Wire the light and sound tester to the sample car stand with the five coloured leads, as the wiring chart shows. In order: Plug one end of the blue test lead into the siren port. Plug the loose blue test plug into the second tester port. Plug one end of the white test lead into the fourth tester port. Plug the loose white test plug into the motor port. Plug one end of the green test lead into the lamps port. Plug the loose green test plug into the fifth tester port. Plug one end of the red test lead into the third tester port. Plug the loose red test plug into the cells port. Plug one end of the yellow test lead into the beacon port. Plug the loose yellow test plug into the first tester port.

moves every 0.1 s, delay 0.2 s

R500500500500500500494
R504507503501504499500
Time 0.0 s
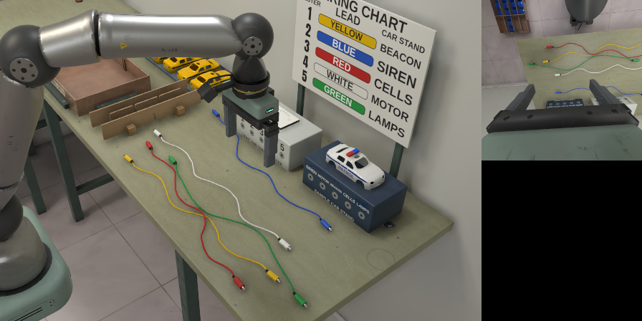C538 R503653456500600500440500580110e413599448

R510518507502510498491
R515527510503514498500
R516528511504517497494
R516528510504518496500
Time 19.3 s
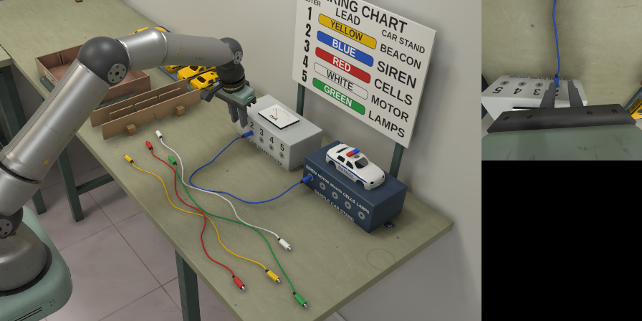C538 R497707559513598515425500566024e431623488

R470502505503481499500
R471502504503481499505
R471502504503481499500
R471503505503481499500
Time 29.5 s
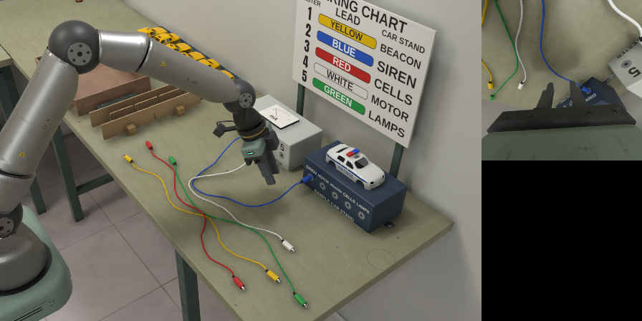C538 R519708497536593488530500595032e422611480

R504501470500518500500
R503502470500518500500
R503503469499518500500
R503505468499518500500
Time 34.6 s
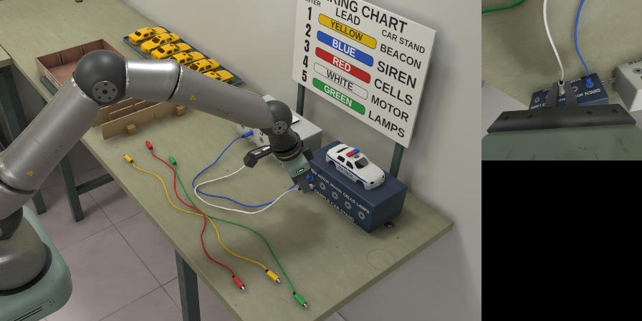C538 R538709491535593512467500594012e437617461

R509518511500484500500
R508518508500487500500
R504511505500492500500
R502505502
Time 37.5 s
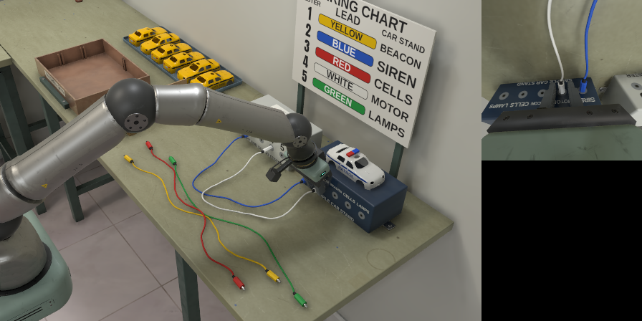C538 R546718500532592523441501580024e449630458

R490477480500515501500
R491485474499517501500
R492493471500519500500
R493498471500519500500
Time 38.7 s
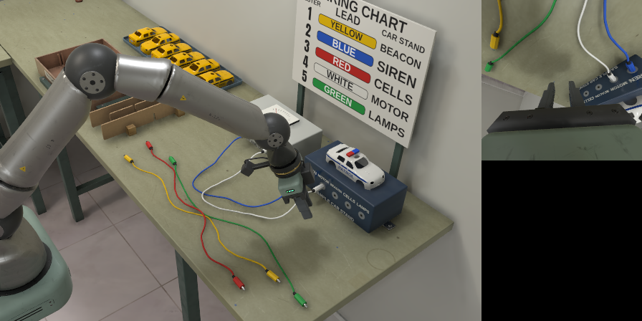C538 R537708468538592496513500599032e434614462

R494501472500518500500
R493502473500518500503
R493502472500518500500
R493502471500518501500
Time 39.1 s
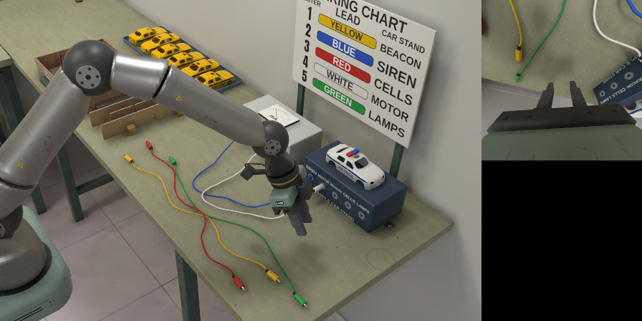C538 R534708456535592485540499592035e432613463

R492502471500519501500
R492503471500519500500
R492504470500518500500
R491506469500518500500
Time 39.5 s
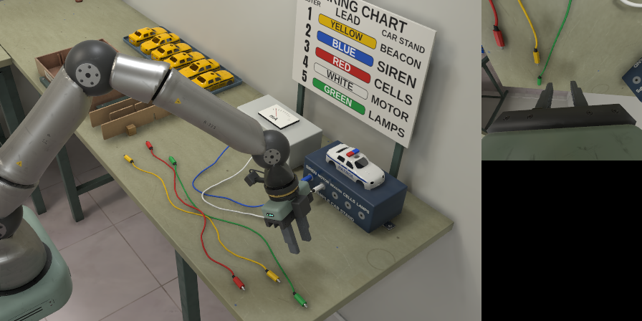C538 R530709443529593477564499577035e433614465

R491509470500517500500
R493508477499513501500e506505496
R496504487e503502496
R499501496500501500500
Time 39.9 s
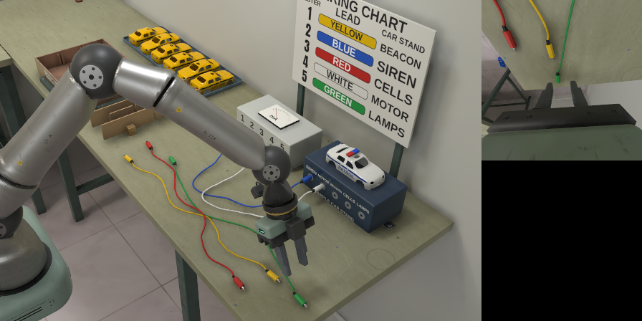C538 R527712430522593470582499557035e435616465

hold
R500500500
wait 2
R502509497500500500495
R505518494500500500490
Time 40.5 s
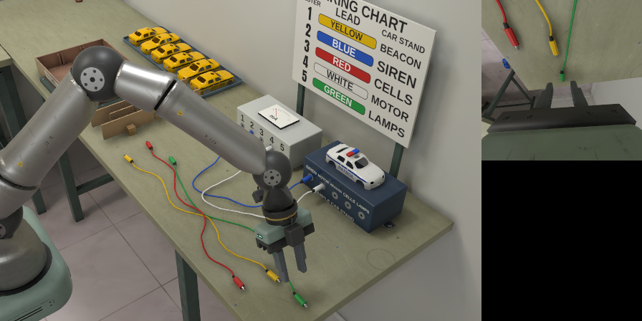C538 R526713428521593469583500555035e436616463

R506523492
R506523493
R505520494500499500500
R503515495
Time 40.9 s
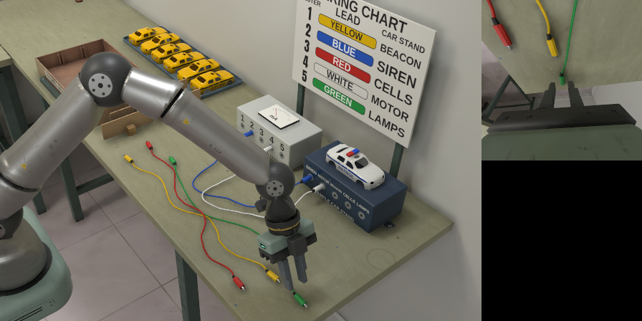C538 R528719426521593469583500555025e440620463

R502509497
R501505499
R501502499
hold
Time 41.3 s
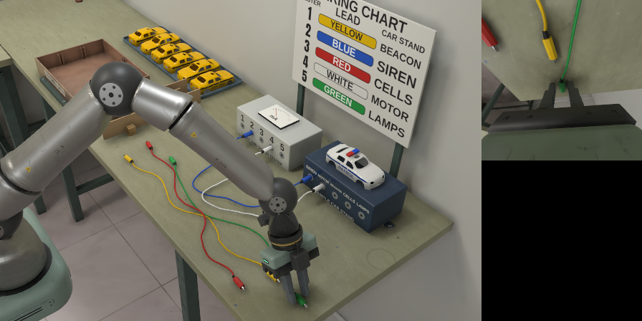C538 R529726424521593469583500556025e443623462

hold
R500500500500500500475
hold
hold
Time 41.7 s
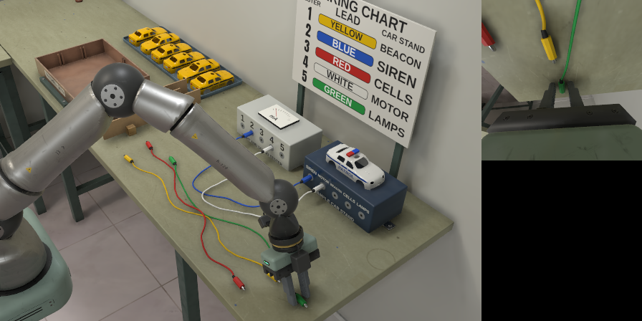C538 R529727423521593469583500556025e444624462

hold
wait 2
R499487502500495500500
R499474503500490500500
R499468504500486500500
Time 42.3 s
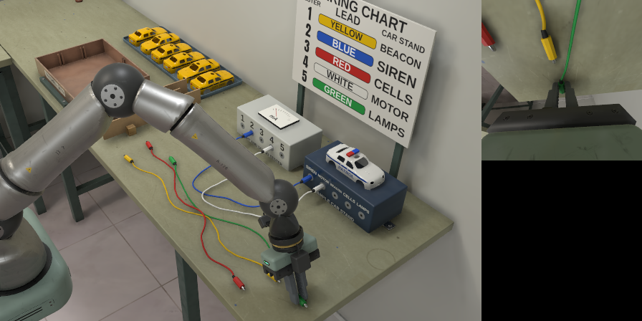C538 R529727423521593469583500556012e444624462

R501470506500483500500
R504472511500481500500
R508476514500481500500
R513484519500482500500
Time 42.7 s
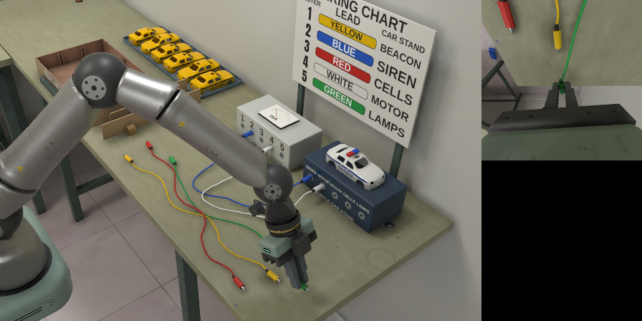C538 R529714425527593474570500572012e437616458

R515490522500482500500
R517496524500481500500
R517499523500481500500
R517501523500481500500
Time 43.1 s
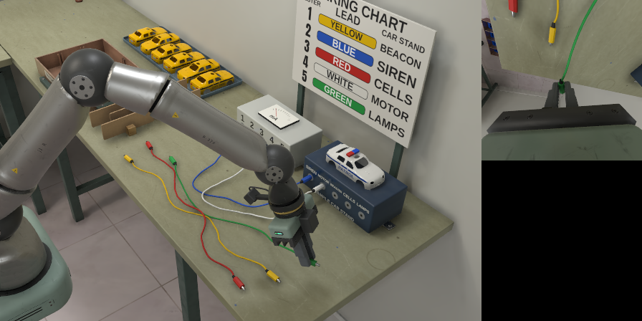C538 R534707433533593482547500588012e434613454

R516501523501482500500
R516501523501482500500
R517501523500481500500
R516500523500481499500
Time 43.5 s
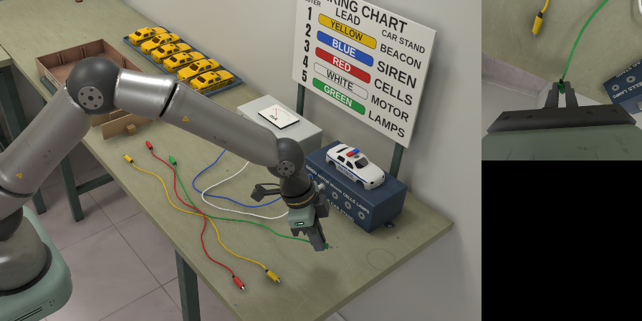C538 R542707443536593492520500598012e438616451

R516501523500481499500
R517501523500481500500
R517502524501482500500
R516504524501482500500
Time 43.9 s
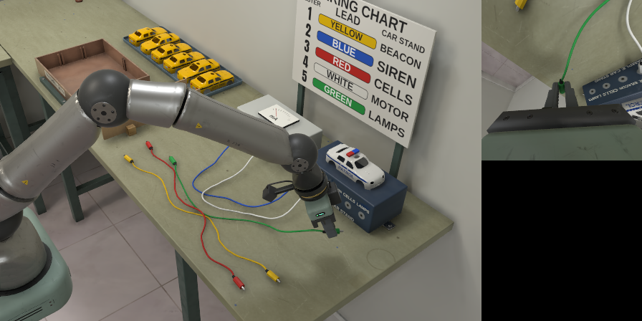C538 R549707454538593503491501600012e442620448

R517507524500481500500
R517513521500481500500
R516518518500482500500
R513521515500484499500
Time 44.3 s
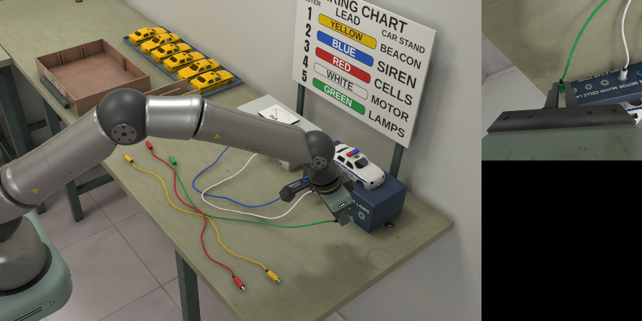C538 R557709464534593514463500593012e450629446

R510520511501487499500
R506513505501493500500
R503506502500498500500
hold
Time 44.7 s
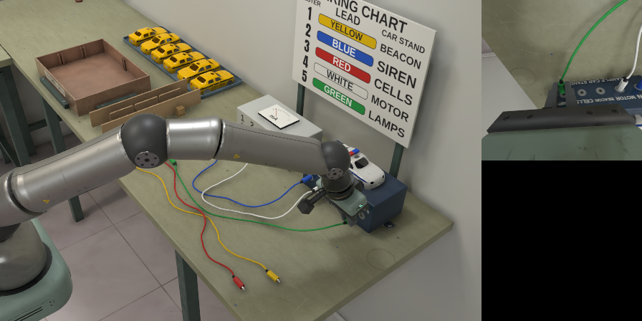C538 R562717471530593522441500581012e457641445

hold
hold
R502500501
R504500503
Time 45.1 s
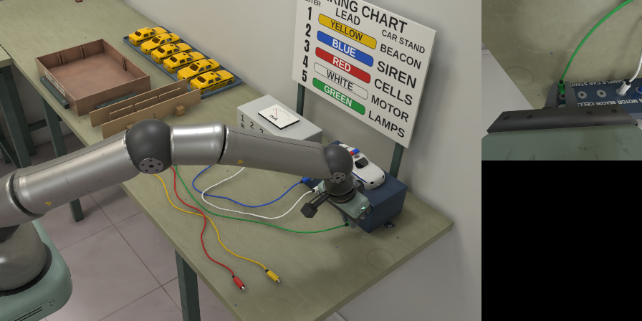C538 R563719471530593522440500580012e458643445

R505500505
R506500505
R507500505
R508500505
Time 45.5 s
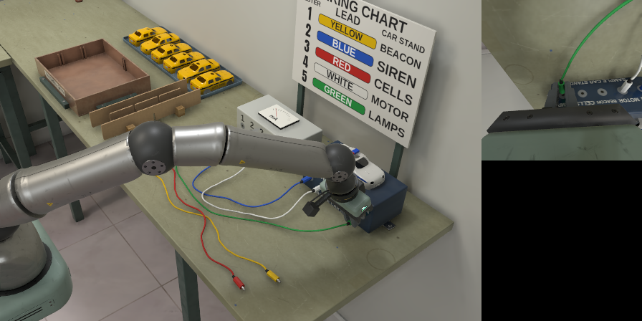C538 R564719473530593522440500580012e459645446

R508500505
R507500505
hold
hold
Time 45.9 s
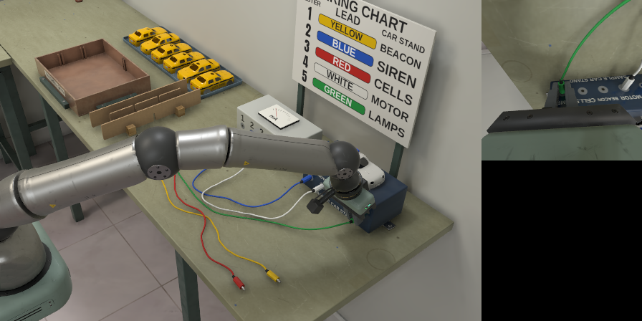C538 R566718474528593522440500580012e461649448

R501500500
R499500499
hold
R499500499
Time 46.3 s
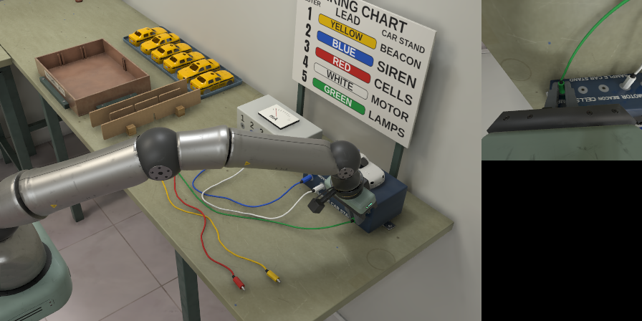C538 R567719474529593522440500580012e461650448

hold
hold
R499500499500500500512
hold
hold
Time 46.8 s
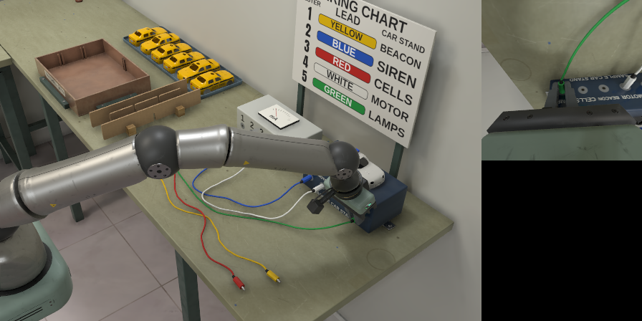C538 R567719474530593522440500580012e461648448

hold
R497492499500498500500
R491478496500496500500
R479471500500492500500
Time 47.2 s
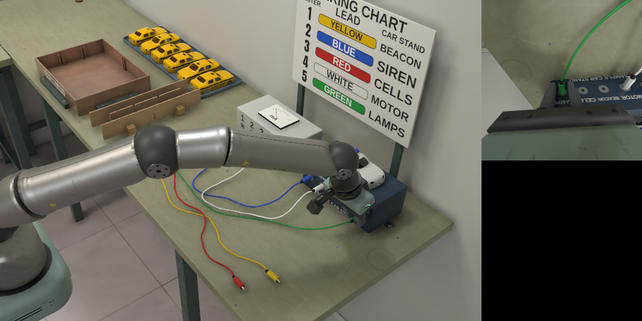C538 R566718474530593523440500580024e461648447

R465477511500487501500
R457486520500484501500
R454494525500482500500
R454499528500482500500
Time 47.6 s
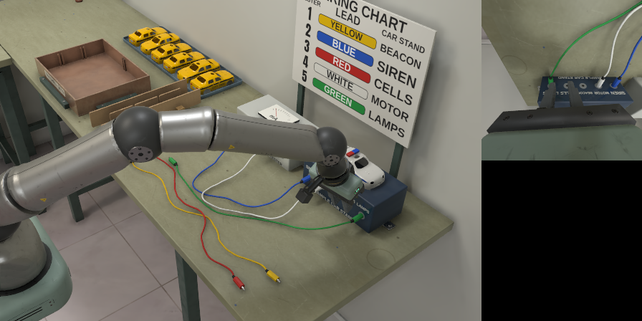C538 R555708476526593527428500570024e454636444

R454501528500482501500
R455502527500481501504
R456501526500481501500
R456501526500482501500
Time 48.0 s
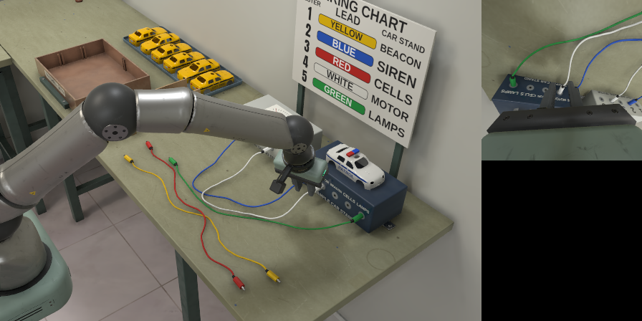C538 R535708489518593533412500548025e445623442

R457501526500482500500
R457501526500482500504
R457501525500482501500
R457500525500481501500
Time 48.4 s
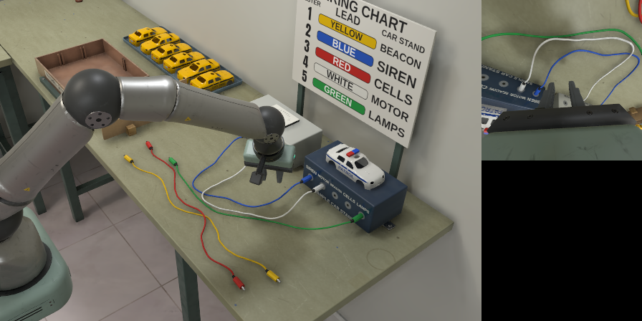C538 R516708500509593536402501521032e438616442

R457500525500481501500
R456501526500482501503e493495501
R456502526500482500500
R455501525500482500500
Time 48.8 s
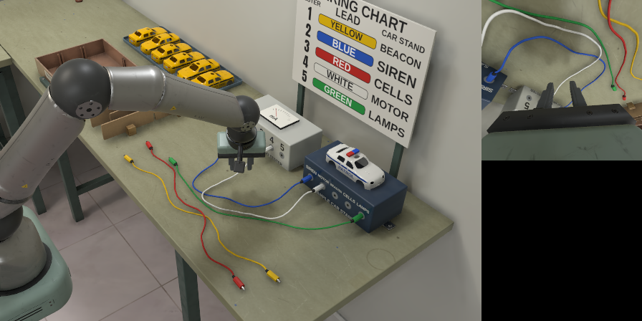C538 R496708511497593537400500493035e433612443

R454500527500482501500
R454502526500482501500
R454504526500483500500
R458507523500485500500
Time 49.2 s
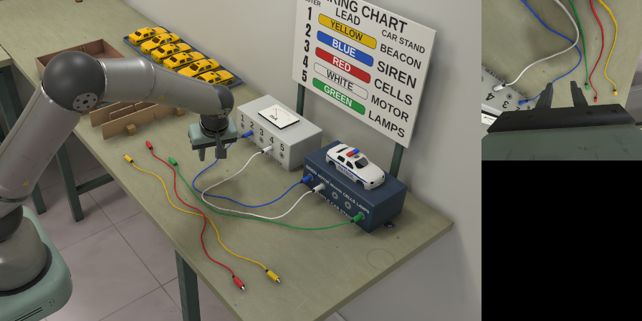C538 R476709523487593535406500466035e430609445

R465509519500488501500
R477508513501492501500
R488504507
R496501502
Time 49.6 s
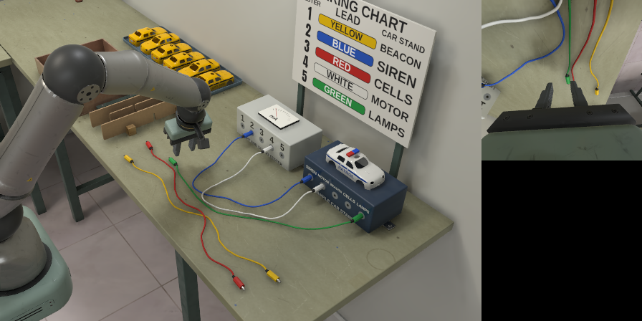C538 R459712532480593531415499447035e429609450

hold
hold
hold
R496509502499499500495
R492518505499497499490
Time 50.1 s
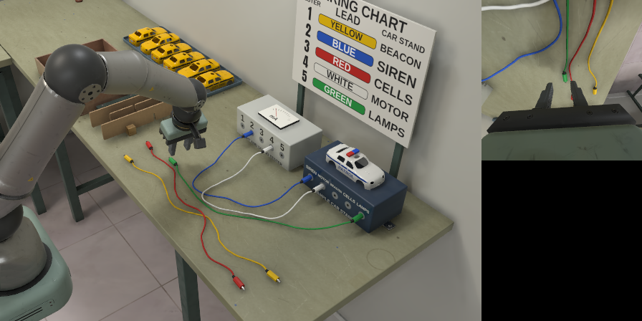C538 R458713533479593532416500446035e429609450

R490524508500496499500
R491524507500496500500
R493520506
R496515505
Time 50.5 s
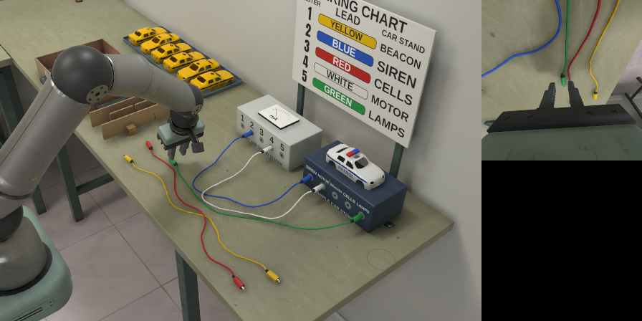C538 R455719535479593530418500443025e432611453

R497509503
R499506502
hold
hold
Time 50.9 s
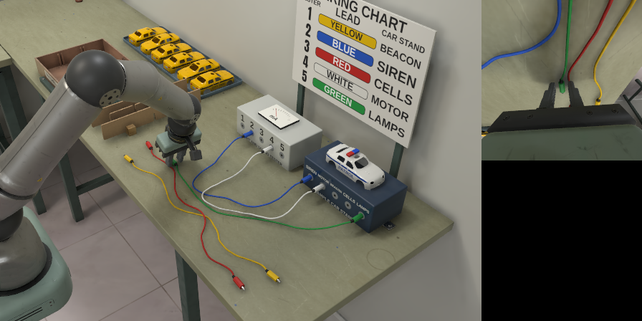C538 R453726538478593530419500441025e436615456

hold
R499502501500500500475
hold
hold
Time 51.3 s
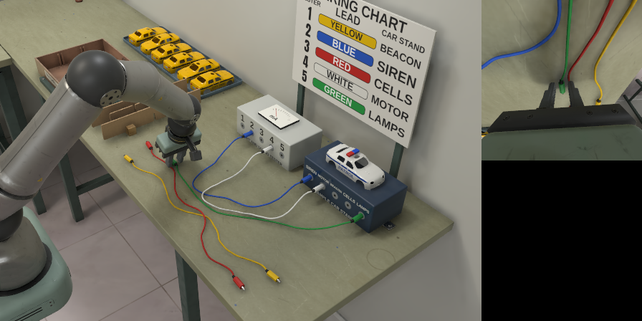C538 R453726538478593530419500441025e436615457

hold
hold
hold
R502489500501504499500
R503475499501509499500
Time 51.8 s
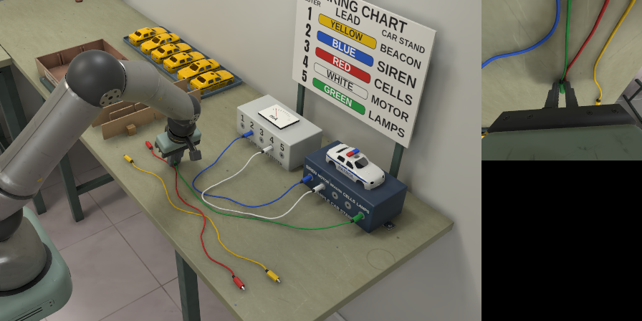C538 R452726538478593529419499441012e436615457

R504467497500514500500
R508466497500517501500
R515469497500518500500
R522476495500518500500
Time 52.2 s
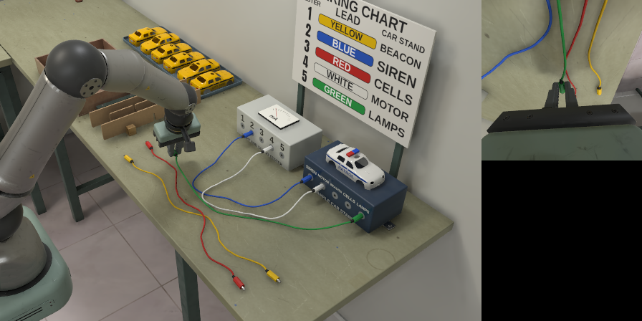C538 R454716537484593533411500455012e429609454

R528486495500518500500
R532493495500518500500
R533497495500518500500
R533500495500518500500
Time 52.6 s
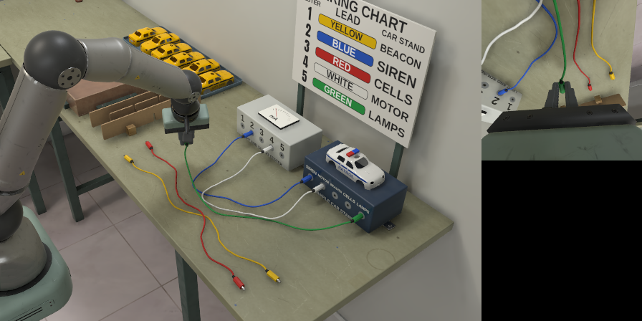C538 R464707535493593536402500482012e421604453

R532501495500518500500
R532500495500518499500
R532500494500518499500
R531501495500518500500
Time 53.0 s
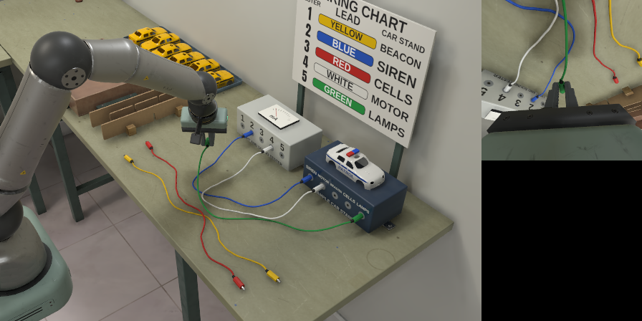C538 R479706532503593537400500509012e423605455

R532501495500519500500
R533500494500519499500
R532500494500518499500
R533501494500518500500
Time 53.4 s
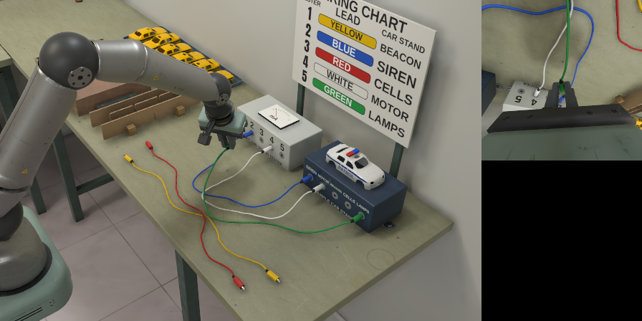C538 R493707530513593535407500537012e425607458

R534503495500518500500
R533506496500518499500
R531513498500518499500
R528519502500518500500
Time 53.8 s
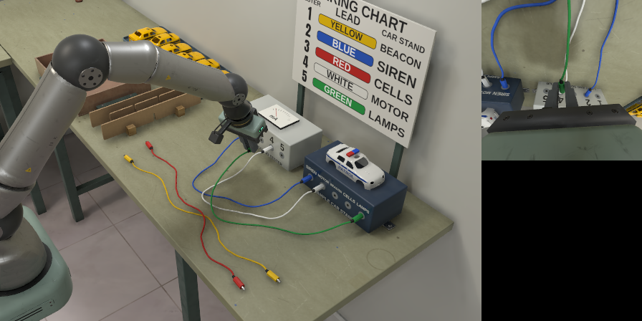C538 R508707528522593530421500561012e429610463

R521522505500515500500
R513520505500511499500
R507512503
R503505502
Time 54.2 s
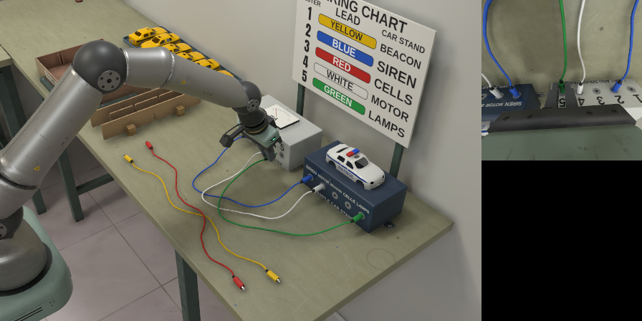C538 R518716529529593523438500578012e434617471

R501501500500500500500
hold
hold
R500500502
R501500504
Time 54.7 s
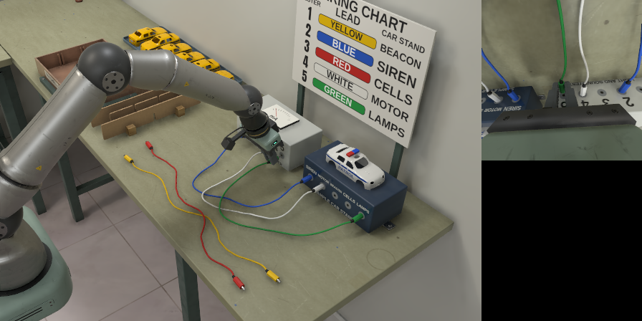C538 R520718529530593522440500580012e435619474

R504500504
R506500504
R507500505
R507500506
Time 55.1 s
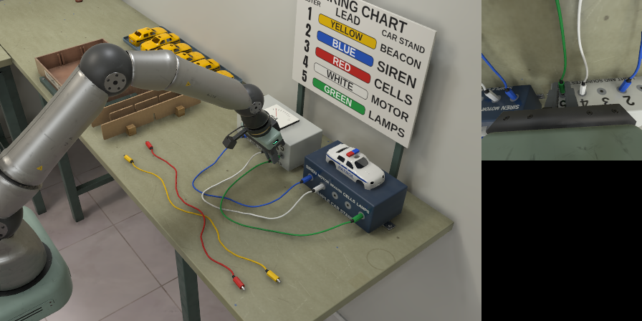C538 R521718530530593522440500580012e436620475

R507500506
R507500506
hold
hold
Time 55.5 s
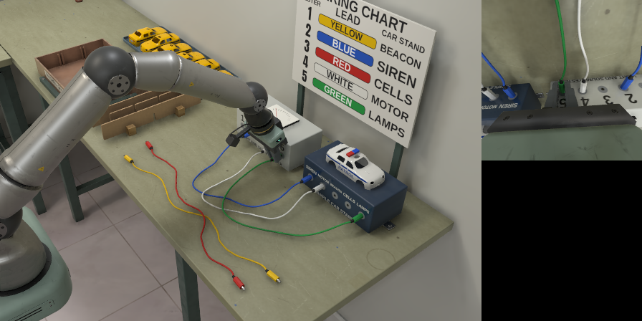C538 R522718532529593521440500580012e437622476

R501500501
R499500500
R499500499
hold
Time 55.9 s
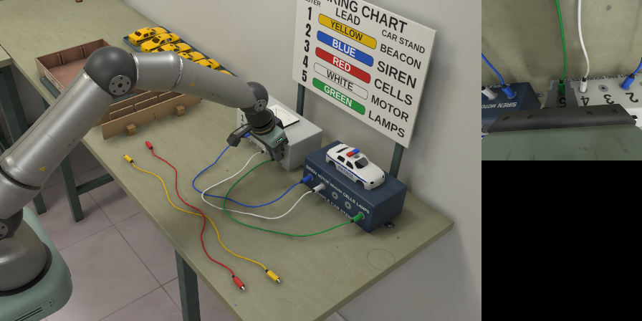C538 R523718532530593522440500580012e437623476

hold
R499500500500500500512
hold
hold
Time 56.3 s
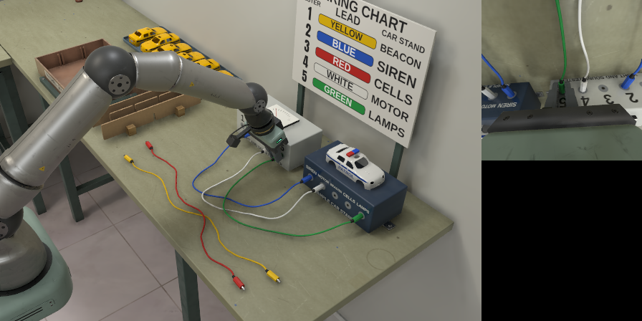C538 R523718532530593522440500580013e437622476

hold
R496492498500498500500
R490478496500494500500
R481472497500489500500
R470477501500485500500
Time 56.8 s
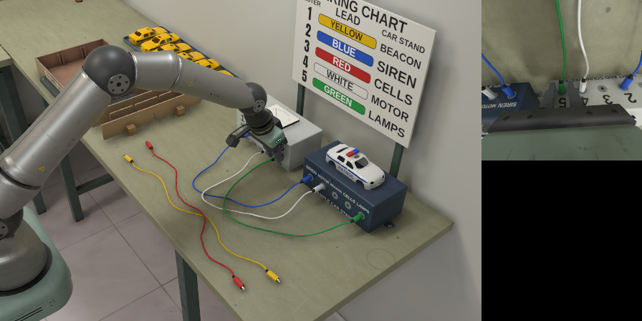C538 R522717532530593523439500579024e436621475

R463486506500482500500
R461494510500481501500
R462500511499482501503
R462502511500482500500
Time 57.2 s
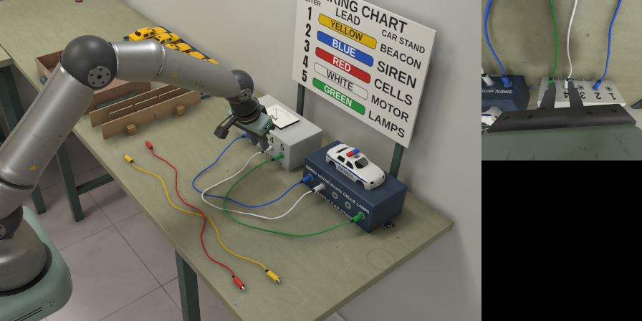C538 R510707532525592529424501564024e430612468

R463501511500481500500
R464501511500481501500
R464501511500482501504
R464501510500482501500
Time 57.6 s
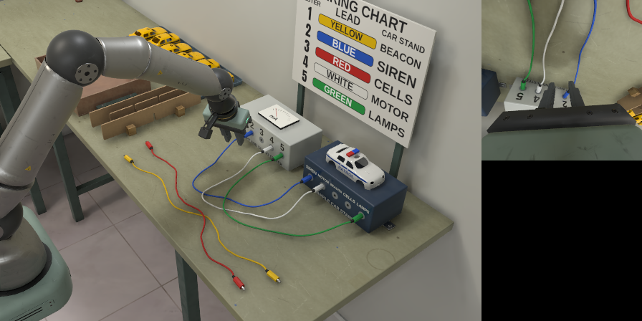C538 R493707537516593534408501540027e426609464

R464502510500481500503
R464502510500481500500
R464501510500482501500
R463501511500482501500
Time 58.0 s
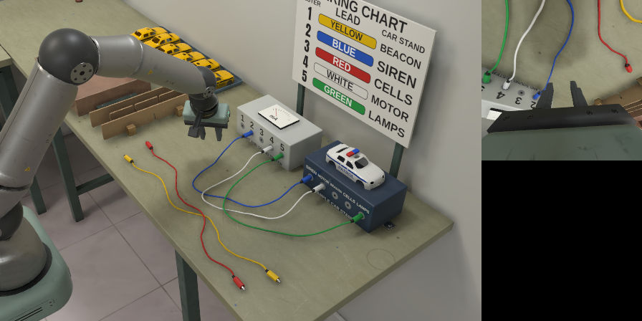C538 R477708542505593537401501513034e424607461

R463502510500481500500
R462501510500481500500
R461502510500482501500
R459505510500482501500
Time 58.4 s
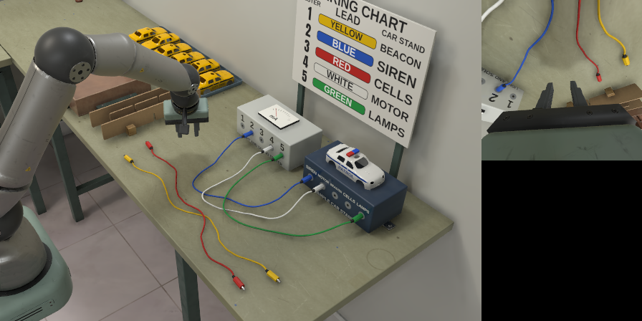C538 R461709546495593537401500485034e423606460

R461507510500482500500
R464509508500484500500
R473508506500489501500
R486504503
